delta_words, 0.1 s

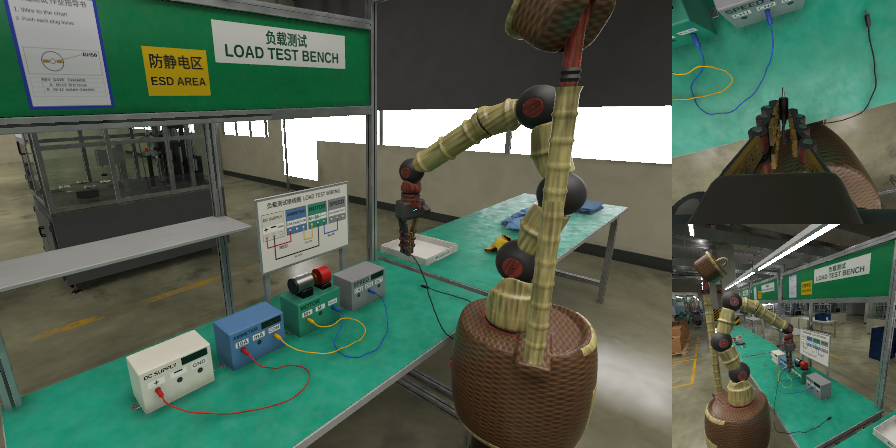R 240 489 1307, -1 100 6, 87 -2 50, 11. Base. Camera 785, -1 29 96, 100 3 0

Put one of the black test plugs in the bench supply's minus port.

R left 43 down 33 near 35 tipnear 1 ccw 3 close 11
